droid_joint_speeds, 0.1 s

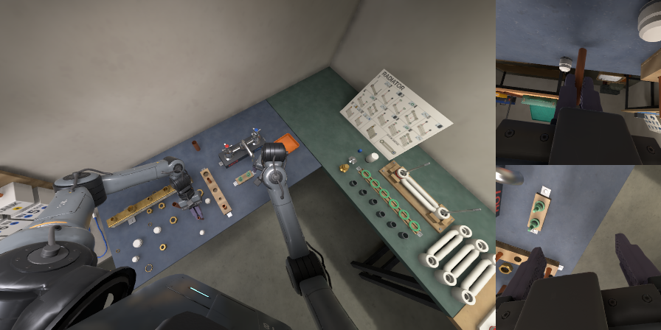R joints 19 -9 -37 84 17 -106 22, 462 33 231, 0 0 -100, 0 -100 0, 94. L joints 21 52 -65 80 -72 9 147, 190 271 70, -49 -50 -71, 71 -70 0, 11. Torso joints 635. Base. Head 22 69. Camera 212 21 943, 34 14 -93, 37 -93 0

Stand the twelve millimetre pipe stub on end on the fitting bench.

[0.00, 0.00, 0.00, 0.00, 0.00, 0.00, 0.00, 0.00, 0.01, -0.05, -0.02, -0.10, 0.01, 0.00, -0.05, 1.00, 0.000, 0.000, 0.000, 0.00, 0.00, 0.00]
